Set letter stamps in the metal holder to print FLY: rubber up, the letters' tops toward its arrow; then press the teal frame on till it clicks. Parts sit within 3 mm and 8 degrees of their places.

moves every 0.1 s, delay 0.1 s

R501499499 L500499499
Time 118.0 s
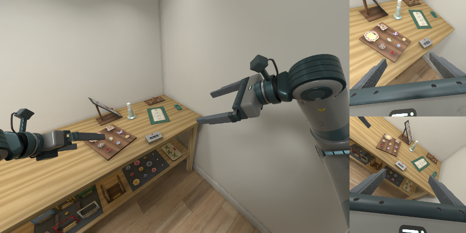C535 R528559351441557557549469581128e629578313 L411597345521567571594466505128e336583247 E497534

R501498499 L500498499
R501494499e500496500 L500494499e501497502
R501489499e500491500 L501489499e501492502
R500483498e500485500 L501483499e501486501
R500479498e500481500 L501479498e501481501
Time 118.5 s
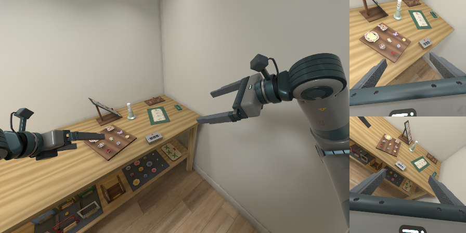C535 R528559351441557557549469581128e629578313 L411597345521567571594466505128e336583247 E497534

R501474498e499476500 L500473498e500476502
R501469499e499472502 L500469499e500474504
R501468499e498472502 L500468499e501475504
R500470499e499472502 L501470499e501475504
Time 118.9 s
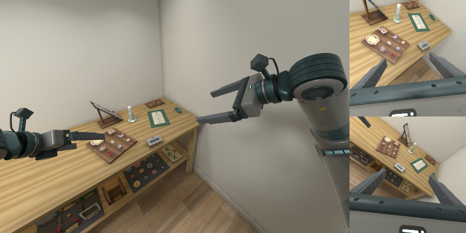C535 R528558351441557557549469581128e629578314 L411596345521567571594466505128e336583247 E497534

R500474499e500476500 L501473499e501477502
R501473499e500475500 L501473499e501476502
R501472499e500475500 L501473499e501476501
R501471498e500474500 L501471499e500474501
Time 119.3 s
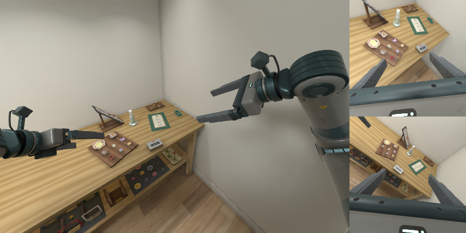C535 R528558351441557557549469581128e629577314 L411595345521567571594466505128e336583248 E497534

R501472498e500474500 L500471499e500474501
R501474498e500476500 L500473498e500475501
R501475499e500477500 L500475498e501478502
R500476499e499478500 L501476499e501479502
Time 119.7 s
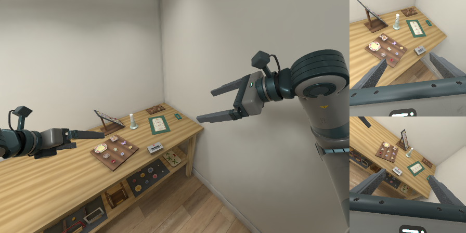C535 R528557350441557557549469581128e629577314 L411595345521567571594466505128e336582248 E497534

R500474499e499476500 L501474499e501477502
R500473499e500475500 L501473499e501475501
R501472499e500474500 L500472498e500474501
R501474498e500477500 L500474498e501477501
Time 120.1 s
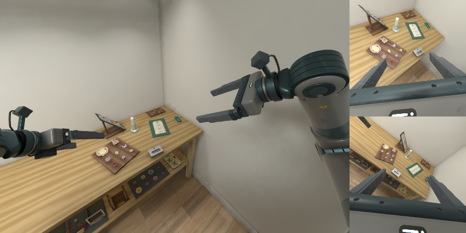C535 R528558351441557557549469581128e629577314 L411595345521567571594466505128e336583248 E497534

R501474498e500476500 L500473499e501477502
R501474499e500476500 L501474499e501477502
R501475499e500477499 L501475499e501476502
R501473499e500475500 L501473499e501475502
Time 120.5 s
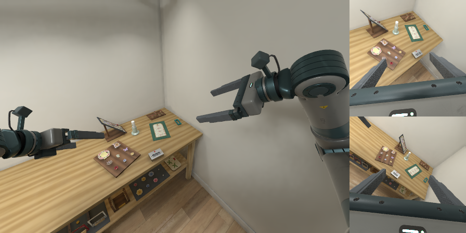C535 R528558351441557557549469581128e629577314 L411595345521567571594466505128e336583248 E497534

R501471498e500474500 L501471499e501474502
R501471498e500473500 L500471498e501474502
R501474498e500476500 L500474498e501476501
R500479499e501480498 L500479498e501478499
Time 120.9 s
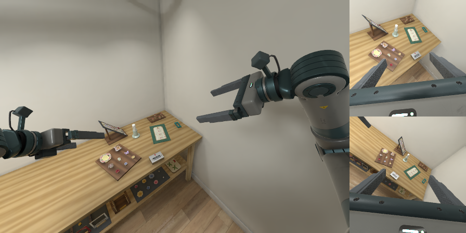C535 R528558351441557557549469581128e629577314 L411595345521567571594466505128e336583248 E497534

R500484499e501485498 L501484499e501482499
R501490499 L501490499
hold
hold
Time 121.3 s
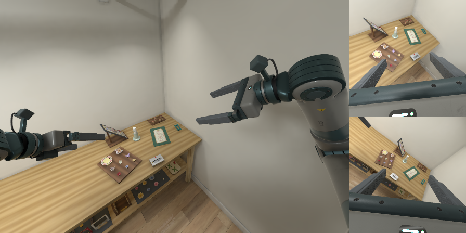C535 R528560351441557557549469581128e630579313 L411597345521567571594466505128e336583247 E497534

hold
hold
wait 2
B502502496
B507505488
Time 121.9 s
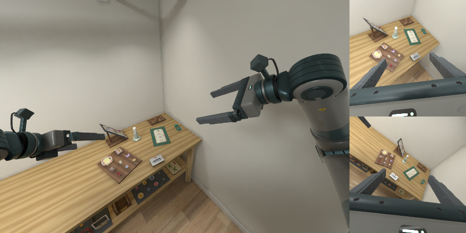C535 R528559351441557557549469581128e630578313 L411597345521567571594466505128e336583247 E497534

B513508478
B519511468
B525515459
B530518451
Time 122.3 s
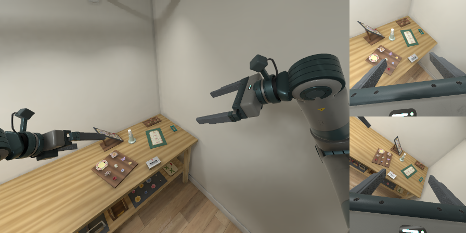C534 R528559351441557558549469581128e629579314 L411597345521567571594466505128e336583249 E497534

B534520443
B538522436
B542524431
B545525426
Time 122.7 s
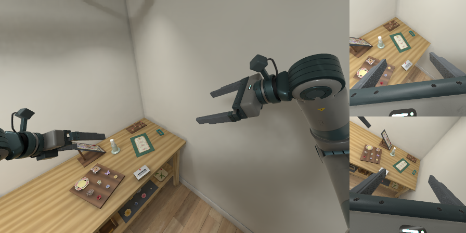C534 R528559351441557557549469581128e630578314 L411597345521567571594466505128e336583248 E497534

B548526422
B550527419
B551528417
B550528417
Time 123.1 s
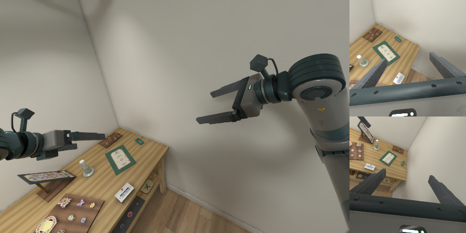C534 R528559351441557557549469581128e630578314 L411597345521567571594466505128e336583248 E497534

B549527418
B548526420
R503499497 B547526424
B544525428
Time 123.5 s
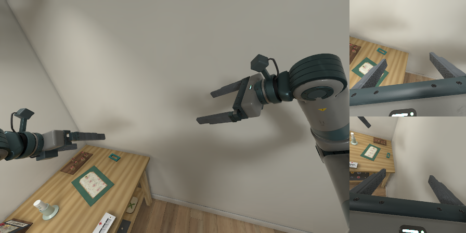C535 R528559351441557557549469581128e630578313 L411597345521567571594466505128e336583247 E497534

B540523433
B536521440
B532519447
B527516455
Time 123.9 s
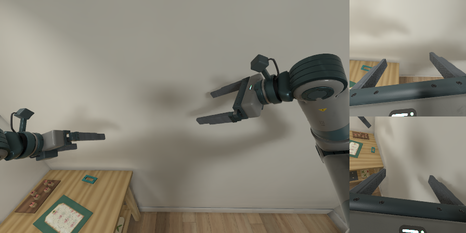C535 R528559350441557557549469581128e630578312 L411597344521567571594466505128e336583246 E497534

B521512464
B515509473
B510506482
hold
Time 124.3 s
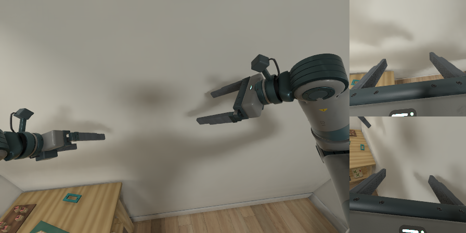C535 R528559350441557557549469581128e630578312 L411597344521567571594466505128e336583246 E497534

hold
hold
hold
hold
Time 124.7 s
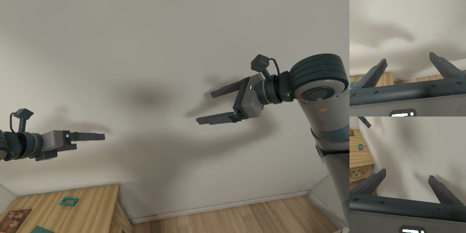C535 R528559350441557557549469581128e630578313 L411597344521567571594466505128e336583247 E497534

hold
E506501
E525504
E554509
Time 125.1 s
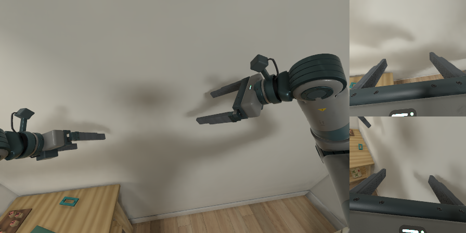C535 R528559350441557558549469581128e630578312 L411597345521567571594466505128e336583248 E498534

E588515
E617520
E639523
E649525
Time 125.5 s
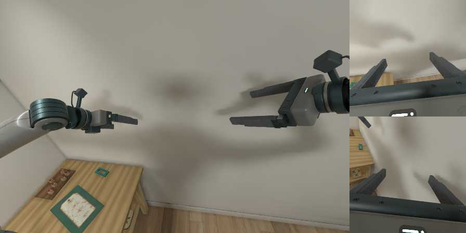C538 R564558336462557573572469562128e649577269 L450596366541567561591466476128e349582297 E515537

E647525
E633523
E608518
E575513
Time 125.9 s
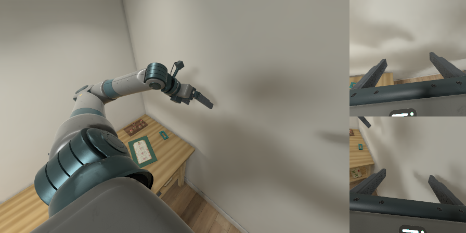C544 R614556279511557581595469509128e644575175 L539594370569567526560466428128e416580372 E551543

hold
hold
hold
hold
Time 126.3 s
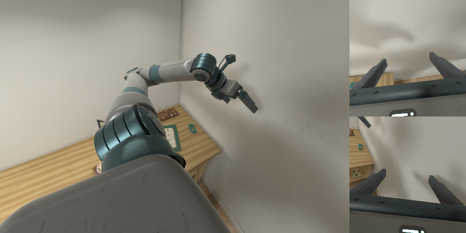C546 R622555249531557576594469485128e626574140 L573593355574567507540466415128e455579389 E565546

hold
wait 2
L495502502497497501460
L492507507493493501460
L487512513489487502460
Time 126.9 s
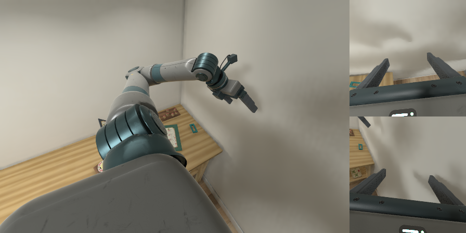C546 R623555248532557576594469484128e625574140 L574593355573568507541464416098e455579389 E566546

L483516517485483503460e478492496
L478520521482479504460e478503493
L476523524480476504482e480516490
L474526526479473505500e484528488
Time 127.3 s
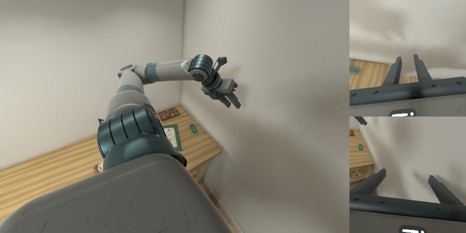C546 R623555248532557576594469484128e625574140 L568599362569572509558452435030e448576387 E566546

L474526528479471505500e487535486
L473527528479470505500e488535485
L472528528480469504500
L472528528480468504500
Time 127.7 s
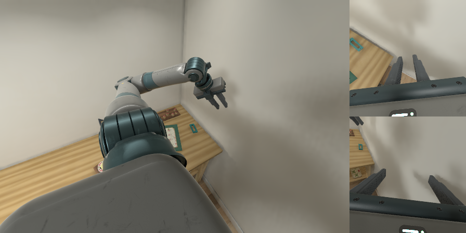C546 R623555248532557576594469484128e625574140 L559609372561578511578443473030e442588382 E566546

L472527528481468504500
L473527529482467504500
L473527529483467503500
L473528528484466503500
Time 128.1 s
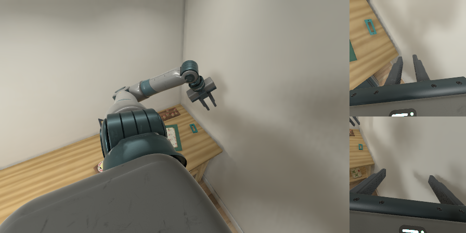C546 R623555248532557576594469484128e625574140 L550619382553584514582446518030e438598376 E566546

L473527528485466503500
L473527528486466503500
L473527528486465502500e500520488
L473527528487465502500e501521487
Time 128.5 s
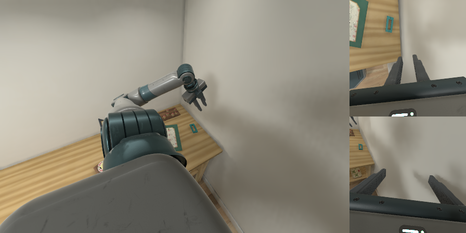C546 R623555248532557576594469484128e625574140 L541629393543588517567455559030e436605371 E566546

L473527528488464502500
L473527528489464501500
L473528528490464501500
L473527528492464501500
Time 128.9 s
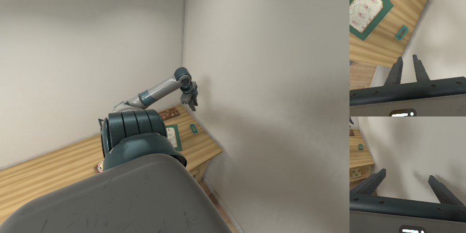C546 R623555248532557576594469484128e625574140 L532639403534592520535468588030e436613366 E566546

L473527528493464501500
L473527528493463500500
L473527528494463500500
L473526528495463499500e512519490
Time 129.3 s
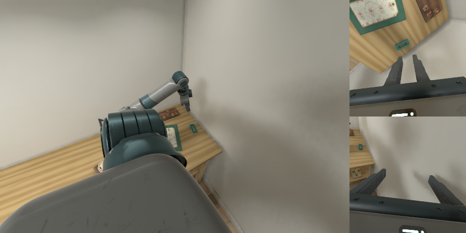C546 R623555248532557576594469484128e625574140 L523649414524594523493478597030e437618362 E566546

L473527528496463499500
L473527528497463499500
L473527528498463499500
L473527528499463499500
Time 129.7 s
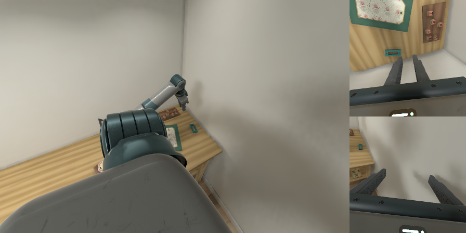C546 R623555248532557576594469484128e625574140 L513659424514595526451484585030e440625358 E566546

L473526528500462498500
L473526528501462498500
L473526529502463498500
L474527529503463497500
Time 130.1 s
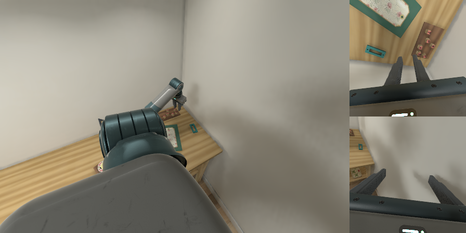C546 R623555248532557576594469484128e625574140 L504669434503596529417486555030e446630356 E566546

L474527529505463497500
L474527528505463497500
L474526528506463497500
L474527528507463496500
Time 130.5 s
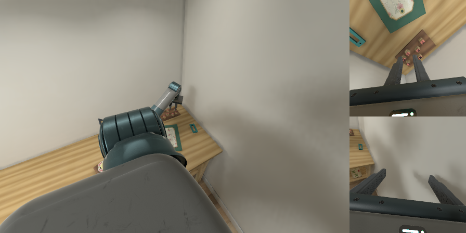C546 R623555248532557576594469484128e625574140 L495679445493595532401489512030e453634354 E566546

L474528527509464496500
L476527526509466496500
L478525523509469497500
L483521518508475497500
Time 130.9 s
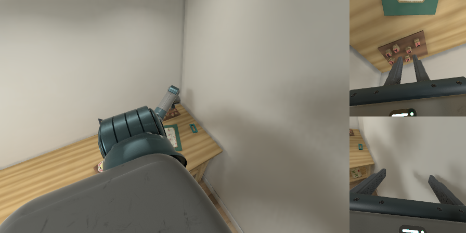C546 R623555248532557576594469484128e625574140 L486690454483592534405494469030e462637354 E566546

L488517512507481498500
L494510507505488499500
hold
hold
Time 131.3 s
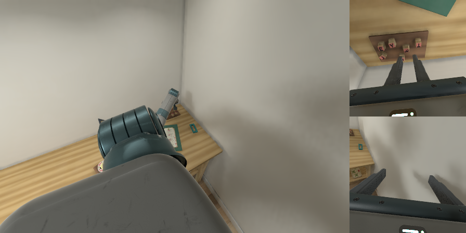C546 R623555248532557576594469484128e625574140 L483696459478591536415499448030e468637354 E566546

hold
hold
L499499499
L499504499
L500515499500499499500
